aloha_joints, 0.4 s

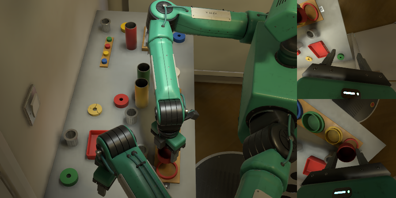R joints 98 -11 -96 99 -83 81 -125, 353 203 97, 0 0 -100, -81 58 0, 58. L joints 121 79 -105 121 98 -91 28, 474 400 210, 17 -4 -99, 25 97 0, 71. Torso joints 544. Camera 267 815 1085, 15 -63 -76, -97 -24 1
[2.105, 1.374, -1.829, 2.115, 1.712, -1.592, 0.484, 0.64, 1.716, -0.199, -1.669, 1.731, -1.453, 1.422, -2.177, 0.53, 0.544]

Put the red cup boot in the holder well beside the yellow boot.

[2.103, 1.375, -1.831, 2.117, 1.710, -1.589, 0.485, 0.64, 1.668, -0.249, -1.724, 1.697, -1.502, 1.374, -2.174, 0.48, 0.546]
